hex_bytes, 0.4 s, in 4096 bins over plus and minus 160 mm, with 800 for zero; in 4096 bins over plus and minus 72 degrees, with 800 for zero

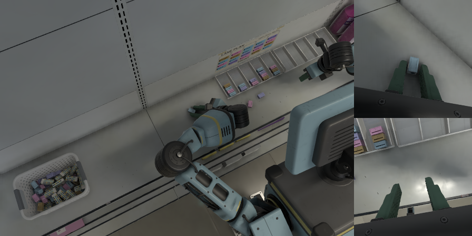R 534 1044 553, -8 99 15, 89 0 45, 44. L 85 1118 426, -70 63 32, 41 0 91, 24. Base. Camera 2136, 1 94 34, 100 -1 0

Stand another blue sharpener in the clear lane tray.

7FD7978018248157D49A482F7FD7DA800800800B87800800800
